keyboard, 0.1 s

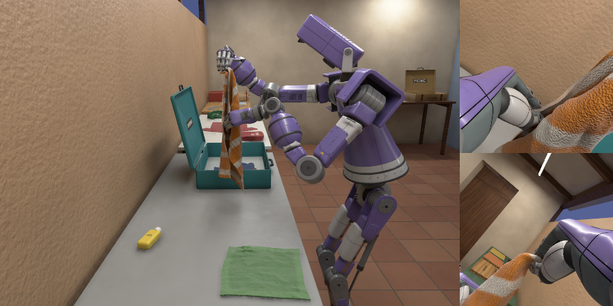R -20 55 1457, -9 71 -70, 0 -71 -71, 0, tips 16 46 121, 19 61 126, 4 57 124, -13 52 122. L -16 266 1402, -50 43 75, 83 1 55, 0, tips 14 -40 125, 21 -51 126, 2 -49 125, -12 -47 121. Base. Camera 683, -1 28 96, 100 2 0

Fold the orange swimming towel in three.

R> d2 f3 w2 e3 L> d2 r4 s4 k2 j1
